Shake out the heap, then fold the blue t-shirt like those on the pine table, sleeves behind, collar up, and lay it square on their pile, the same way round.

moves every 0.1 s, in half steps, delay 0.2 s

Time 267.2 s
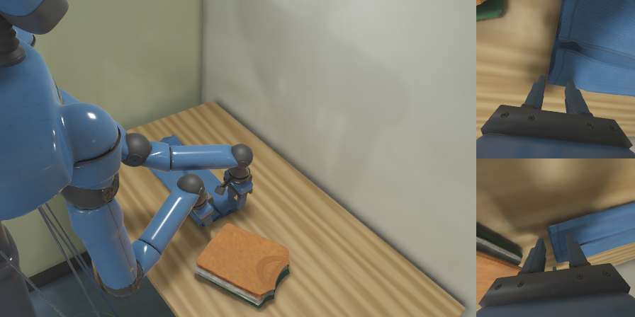C540 R484797530516591537440479578040e438756438 L510799550500599515440488579039e433726526

hold
hold
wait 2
R498506500 L498506500
R498514500 L498514500
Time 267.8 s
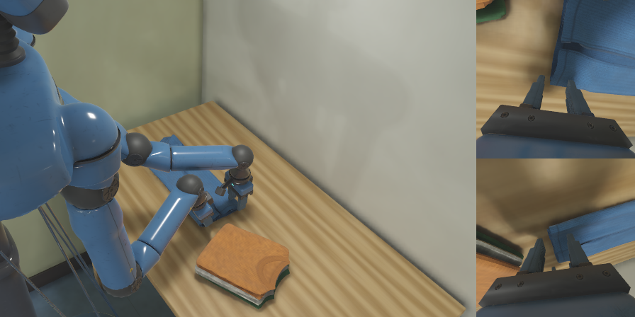C540 R484797530517591537441479578043e438756438 L511799550500599515440488579042e433726526

R498520500 L498520498
R498522502 L498520498
R498520502 L498520498
R500514500 L500516500
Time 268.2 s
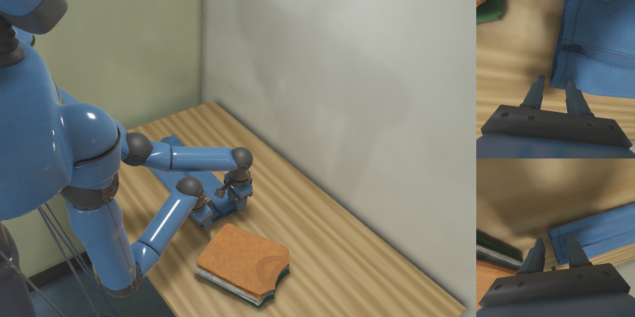C540 R484800530517591537441479578043e437756438 L510802550500599515440488579042e434725526

R500508500 L500508500
hold
hold
hold
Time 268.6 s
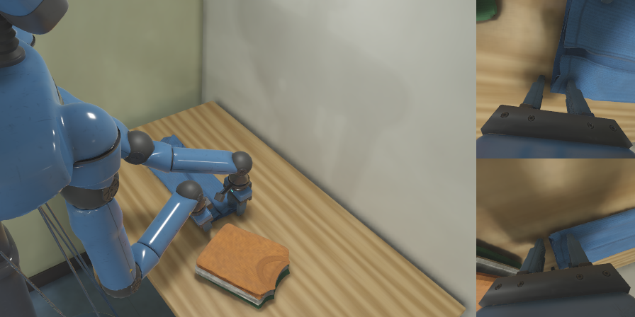C540 R484803531517591537441479578043e437756438 L510805550500599515440488579042e435724527

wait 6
R498502502500500500493 L498500502500500500495
R496502504500500500488 L496502504500500500489
R494504506 L496502506
R494504506500500500482 L496502506500500500491
R496502508 L496502506
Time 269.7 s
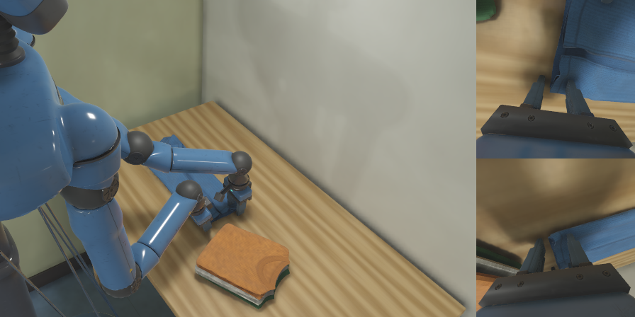C540 R483803531517591537441479578037e437756438 L510805550500599515440488579031e434725527

R498502506500500500494 L496502506500500500494
R498502506 L496502506
R496502506500500500494 L496502504500500500494
R496502506 L496502504
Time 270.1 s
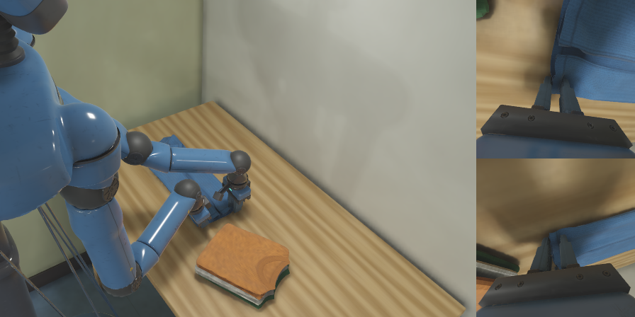C540 R483804532517591537441480578020e437755439 L509805552500599515440488579019e434725527

R496500506500500500495 L494502506500500500495
R496500508 L494502506
R496500506500500502495 L496502506500500500495
R496500506502500502495 L496502506500500500495
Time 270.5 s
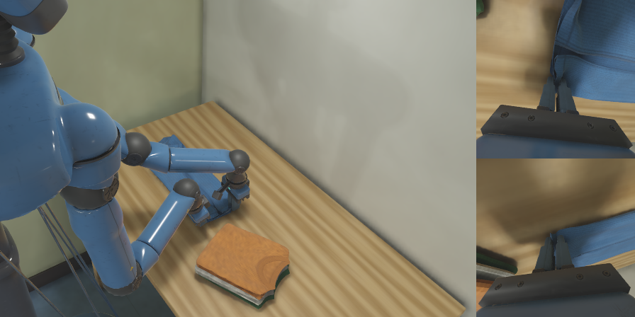C540 R482804533517591537441480578010e438755440 L508805553500599515440488579009e432727527

R498500504500500500500 L496502504
hold
L498502502
R498502500500500500490 L498502502500500500490
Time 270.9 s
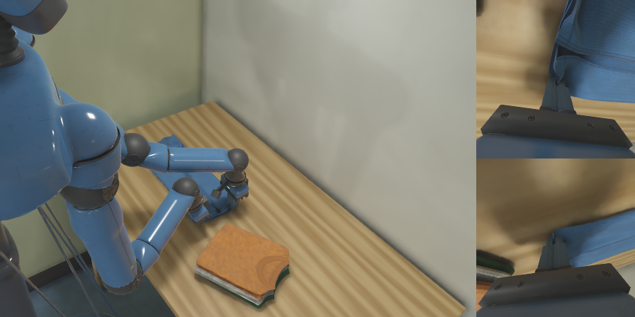C540 R481803534517591537441479578004e438755440 L507805553500599515440488579005e432728528

hold
L500502500
hold
hold
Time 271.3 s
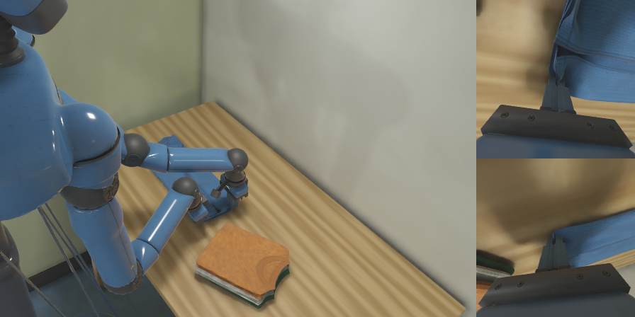C540 R481804534517591537441479578003e438755440 L507805554500599515440488579004e432728528

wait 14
R500498500 L500500500
R500488500e500486500 L500488500e502486500
R500472502e500470500 L500472500e502466500
R500458502e500458500 L500456500e502456500
R500452500e500456500 L500452498e500456500
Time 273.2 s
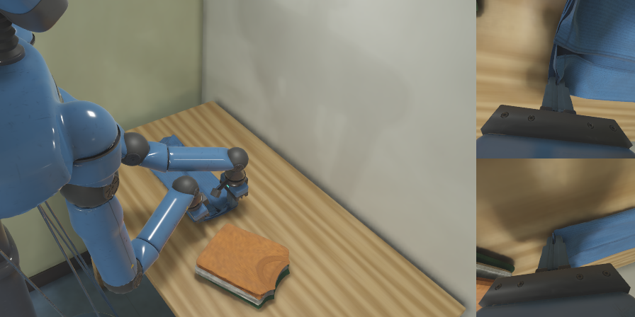C540 R481800535517591537441479578003e438752440 L507802554500599515440488579004e432724528

R500452498e500458500 L500454498e500458500
R500462500e500460498 L500464500e502456500
R500480500e500474498 L500480500e502470500
hold
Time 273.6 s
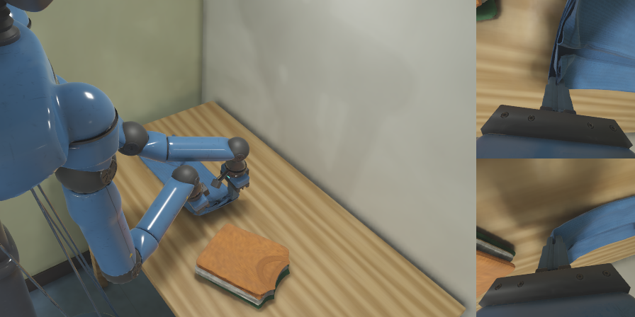C540 R481790534517591537441479578003e438743440 L507792554500599515440488579004e432715528

hold
hold
hold
L500496500
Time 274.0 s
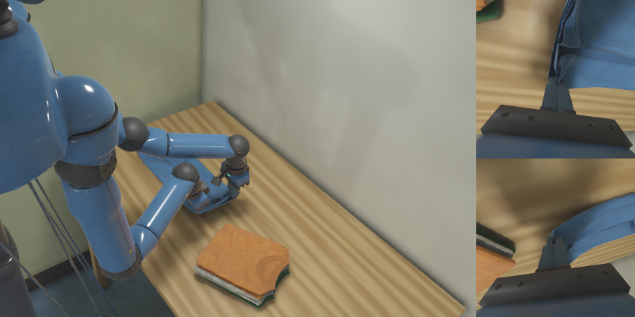C540 R481790534517591537441479578003e438741440 L507792554500599515440488579004e432714528

R500490498 L500488498
R502480494 L502480494
R506472490 L506472490
R508466488 L508466490
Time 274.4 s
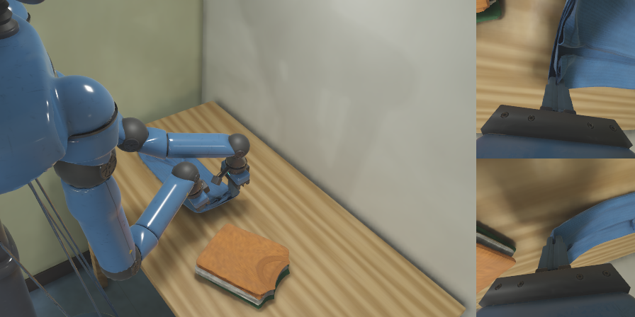C540 R481788534517591537441479578003e438741440 L507789553500599515440488579004e431714527

R508460488 L510460488498500500500
R510458486498500498500 L512458486
R510458484 L512456484
R510458484 L512458484
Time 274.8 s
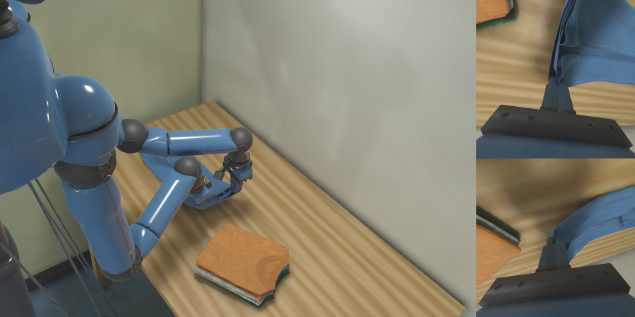C540 R483780531517591537441480578003e438742440 L510781550500599514440489579004e432714526

R512462482 L512462484
R512466482498500500500 L512466484498500498500
R512470482 L512470482
R514472482 L514472480
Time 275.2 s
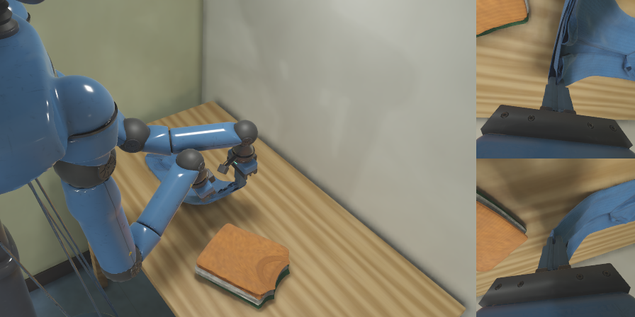C540 R486771527518592536441481578003e439741440 L513773547501599514440489579004e433712525

R516474478 L516474478498500500500
R518474474498500498500 L518474476
R518474472 L520474472498500498500
R520474472 L520474472
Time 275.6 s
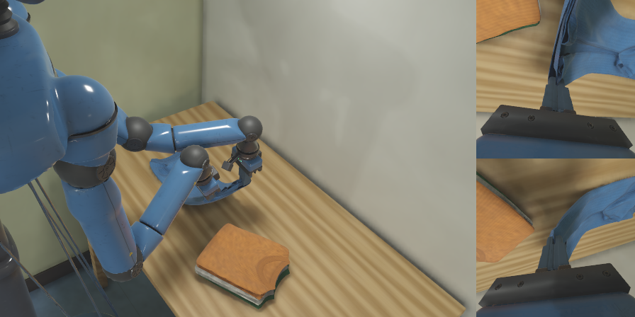C540 R489765523518592535441482578003e439741439 L516767542501599513440490580004e436709523

R520476472498500500500 L518476472498500498500
R520476472 L520474470
R520478470 L520476470498500500500
R520480470498500498500 L522478472498500498500
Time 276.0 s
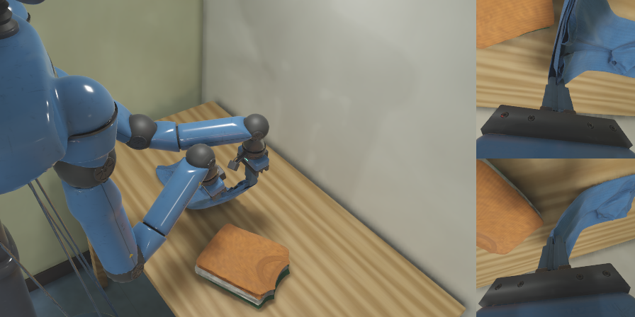C540 R494760517519592534441483579003e440741439 L521761536502599512440492580004e440705521

R520480472 L520482472498500498500
R518482474 L518482474
R516484478 L516484476498500498500
R514488480 L514486478
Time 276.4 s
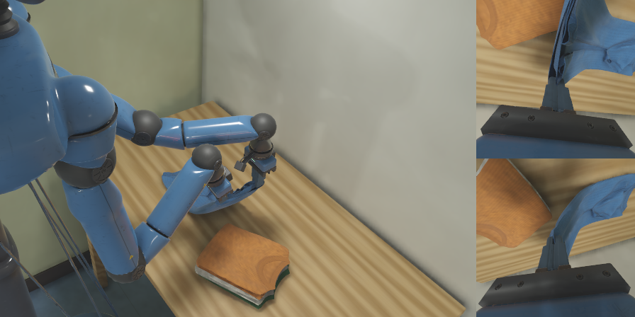C540 R499756510519592534440484579003e442741438 L525757530503599510440493580004e444700518

R512490482498500500500 L512490482
R510492486 L510492486
R506496492 L504496492
hold
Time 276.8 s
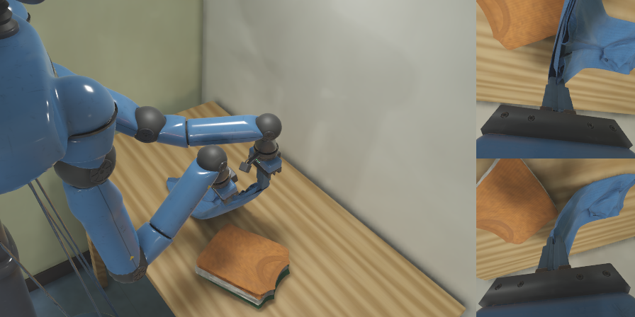C540 R502753506519592533440484579003e443741439 L528755526504599510440494580004e446696517

hold
hold
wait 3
B500502500
B500510500
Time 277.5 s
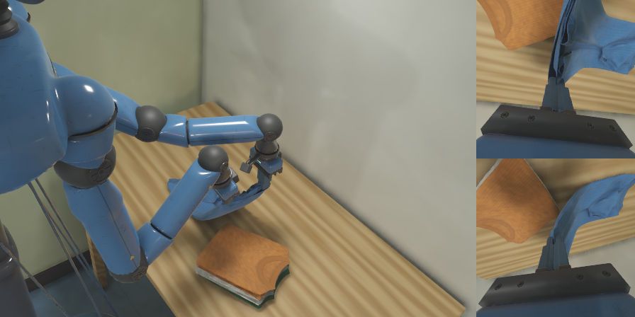C540 R502753506519592533440484579003e443741438 L528755526504599510440495580004e446696517

L500498502 B500523500
B500537500
B500547500
B500554500
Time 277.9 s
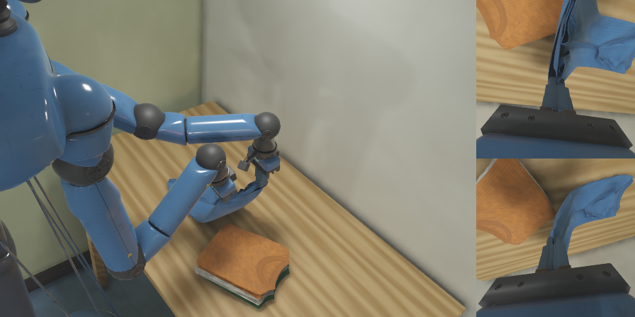C540 R497754512519592534441483579003e437741446 L524755531503599510440494580004e441695524

B500556500
B500555500
B500550500
B500542500
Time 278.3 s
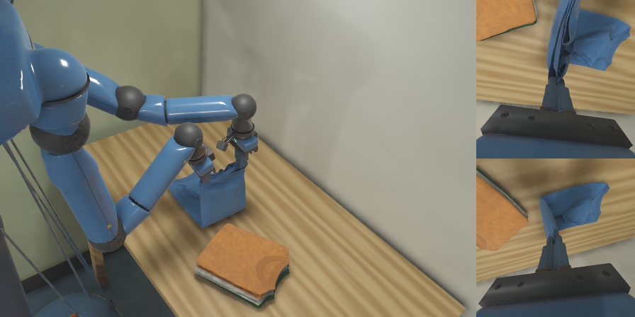C540 R481753534520592533440485579003e422741465 L508754553504599509440495580004e426695544

B500530500
B500518500
hold
R504500492502500500500
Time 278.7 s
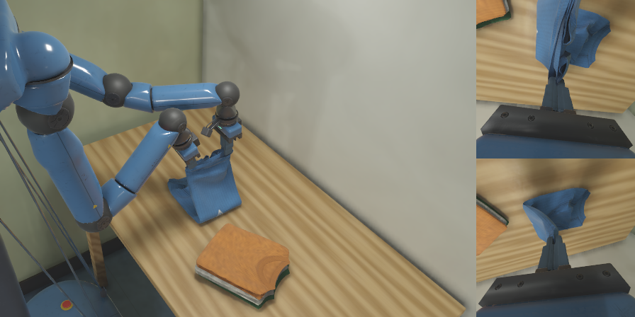C540 R472753546520592533440485579003e414741477 L499754565504599509440495580004e417695555

hold
hold
hold
hold
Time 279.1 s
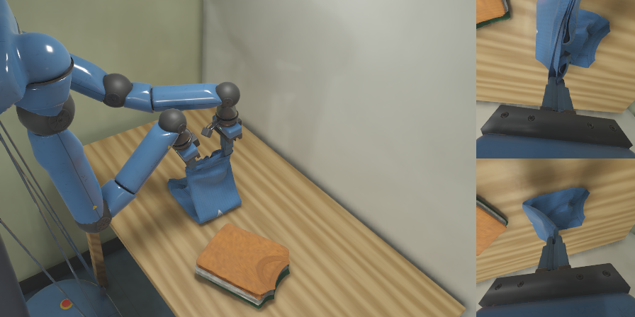C540 R473753544519592534441484579003e414741476 L500755563504599510440494580004e418695555

B500500500
hold
hold
hold
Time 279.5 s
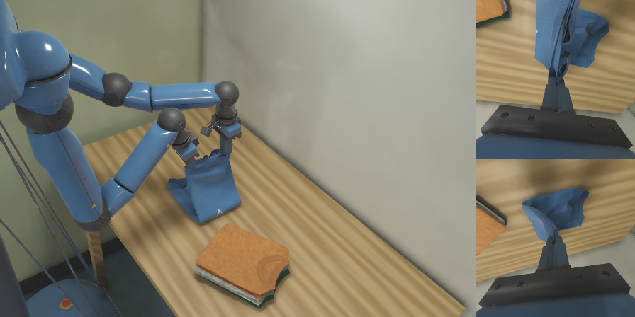C540 R472753545520592533440484579003e413741476 L499754564504599509440495580004e417695555

hold
hold
hold
hold
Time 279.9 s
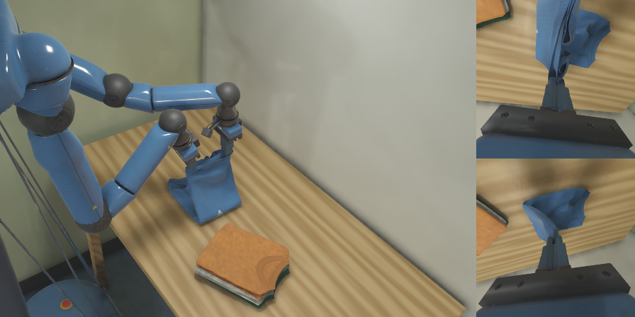C540 R473753544520592533441484579003e414741476 L500755564504599510440494580004e418695555

hold
hold
R496504506 L496504504498500498500
R490508514498500498500 L490508514496500496500
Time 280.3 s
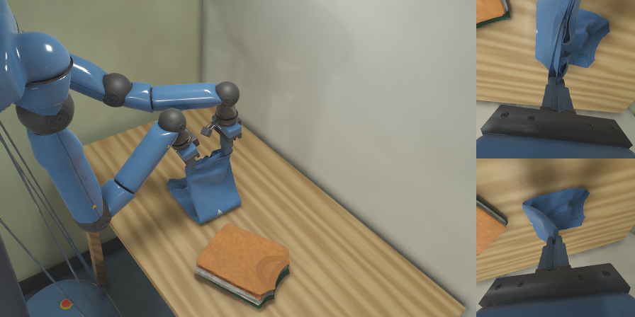C540 R473753544520592533440484579003e414741476 L500755564504599510440495580004e417695555

R486512520496500496500 L486512522492500494500
R484516526494500496500 L484516524490500494500
R482520528494500496500 L482520528490500494500
R482522530494500496500 L480522530490500492500
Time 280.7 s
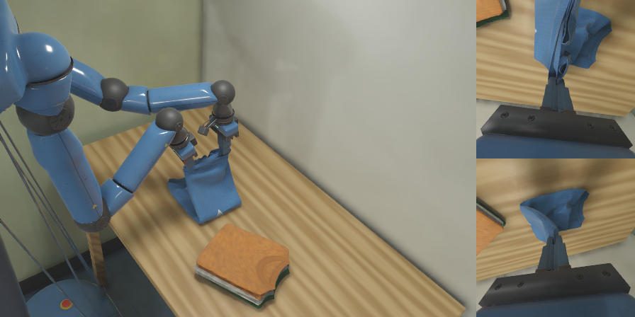C540 R470756548522593531440488579003e413741477 L497757568508600504440501580004e413702558

R480524530494500496500 L480524530488500492500
R480524532494500494500 L480526530488500492500
R480526530494500494500 L480528530488500492500
R482528530494500496500 L482528528490500492500
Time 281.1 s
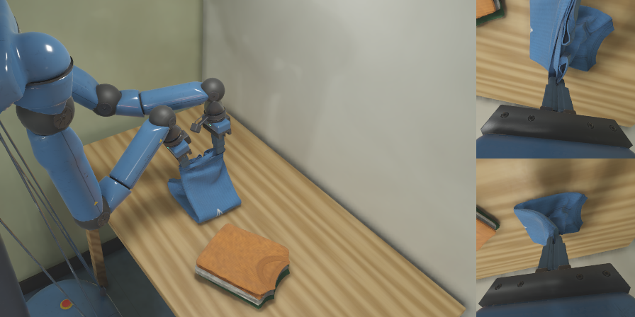C540 R466762555525593526440494580003e412741479 L493763574514599496440511579004e406711563

R484528528494500496500 L484528526490500492500
R486526524494500496500 L486528524492500494500
R486528520494500496500 L488528520492500494500
R486530518494500496500 L488530518492500494500
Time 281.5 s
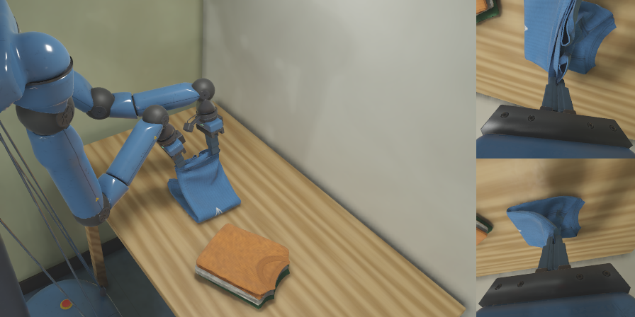C540 R462768561529593522440500580003e411741482 L489769580519597489441521578004e400716567

R488534518494500496500 L488534518494500494500
R488538518496500496500 L488538518494500496500
R488540518496498496500 L488540518494500496500
R488540518494498496500 L488542518494500494500
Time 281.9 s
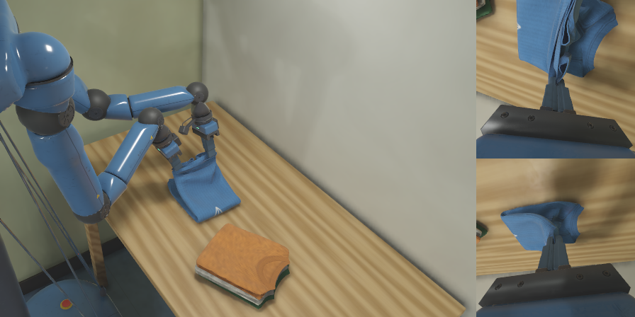C540 R459776565532593518440505580003e410740484 L486777584523596484442527577004e396719570

R488540516494500496500 L488542516494498494500
R488542514494500496500 L490540514494498496500
R490540514496500496500 L492540514494500496500
R492536514496500496500 L492538514494500496500
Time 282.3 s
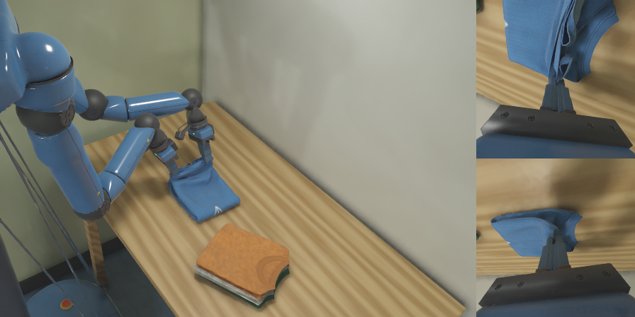C540 R457785569535593513440511579003e410740486 L484786588527594480443533575004e393720572

R492534512496500498500 L494534512496500496500
R494530510496500498500 L494530508498500496500
R494524506 L496524506498500498500
R496518504498500498500 L496518504
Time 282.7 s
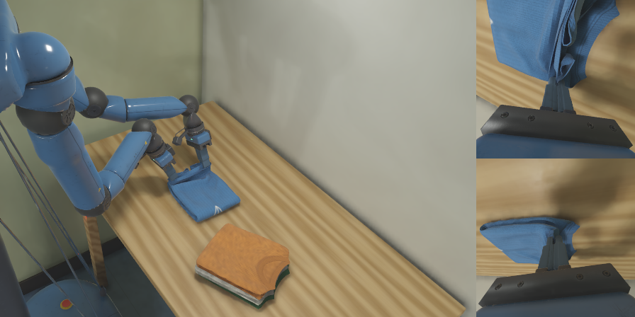C540 R455793572537592510440515579003e410739489 L482794590529593476444537574004e393720574

R498510502 L498510504498500500500
hold
hold
hold
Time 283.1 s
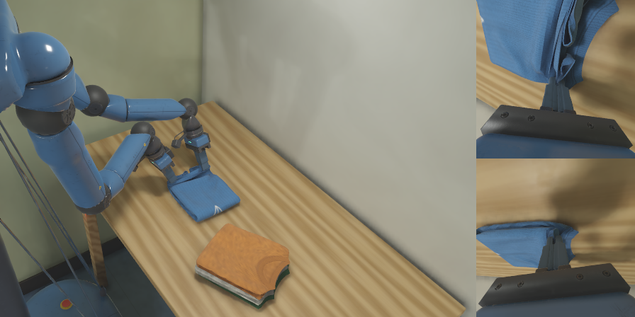C540 R455796572538592510441516579003e410739490 L482797591530592475444538574004e394719576

hold
R500504500 L500502498498500496500
R500508500 L498504500494500494500
R500508502 L498504502492500494500
R502508502498500498500 L498504502492500496500
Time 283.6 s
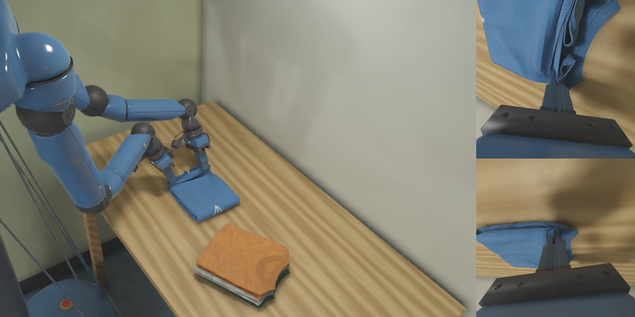C540 R455797572538592510441516579003e410739490 L481798591532591473445540573004e393720576

R502508502 L498506502492500496500
R500508502500500500510 L500504502494500494500
R496508506500500500500
R494506508500500500522 L500500500
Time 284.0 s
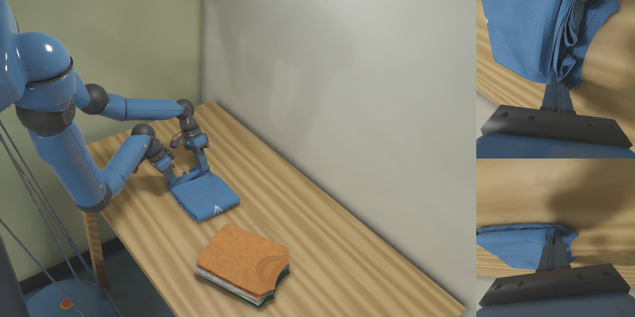C540 R455799573538592509441517579003e410739491 L481799592535588469447546571004e393719578

R492504510
R492504512500500500528
R492502512
R492504510500500500512
